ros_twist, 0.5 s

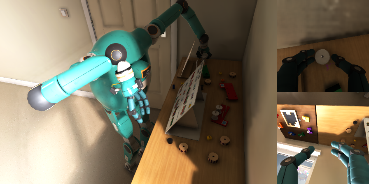R 441 -299 401, 43 -6 -90, -41 88 -25, 44, tips 0 -31 146, 12 30 147, -12 30 147. L 146 762 45, -13 43 -89, 98 17 -6, 44, tips 0 31 146, 12 -29 147, -12 -30 147. Base. Camera 812 -636 907, -58 52 -62, 73 67 -11

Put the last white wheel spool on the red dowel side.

right_twist: {linear: {x: 0.000, y: 0.000, z: 0.000}, angular: {x: 0.00, y: 0.00, z: 0.00}}
right_gripper: {position: 0.044}
right_thumb: {thumb_x: 0.000, thumb_y: 0.000, thumb_z: 0.000}
right_index: {index_x: 0.000, index_y: 0.000, index_z: 0.000}
right_middle: {middle_x: 0.000, middle_y: 0.000, middle_z: 0.000}
left_twist: {linear: {x: -0.001, y: -0.001, z: -0.031}, angular: {x: 0.01, y: 0.00, z: -0.01}}
left_gripper: {position: 0.025}
left_thumb: {thumb_x: 0.000, thumb_y: -0.016, thumb_z: 0.000}
left_index: {index_x: 0.000, index_y: 0.018, index_z: 0.000}
left_middle: {middle_x: 0.000, middle_y: 0.019, middle_z: 0.000}
cmd_vel: {linear: {x: 0.000, y: 0.000}, angular: {z: 0.000}}
